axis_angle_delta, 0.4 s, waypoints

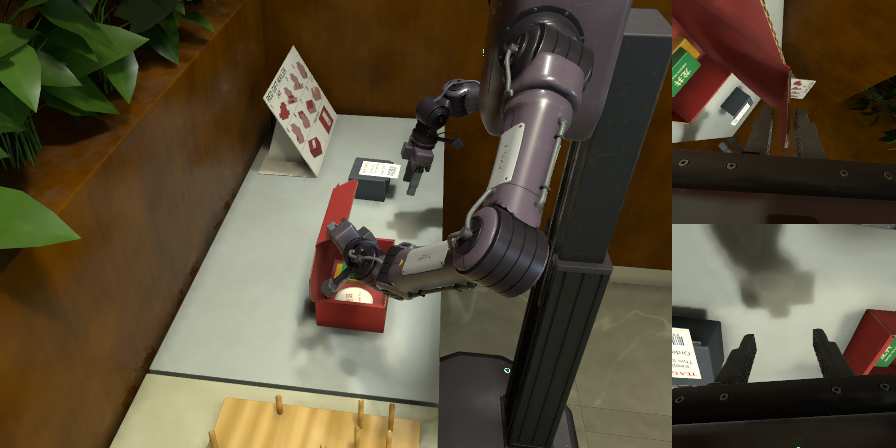R 261 -277 141, 21 7 -97, -19 98 3, 59. L 401 101 253, 47 -83 -30, 52 -1 86, 22. Base. Camera 245 1082 1027, 13 -79 -60, -99 -15 -2

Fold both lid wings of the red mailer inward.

right position: 3.4 1.3 0.6; rotation: 0.29 -0.29 0.91 15.3; gripper: 5.0
left position: -2.1 4.0 0.7; rotation: 0.15 0.99 0.05 5.4; gripper: 2.6
base: 0.0 0.0 0.0
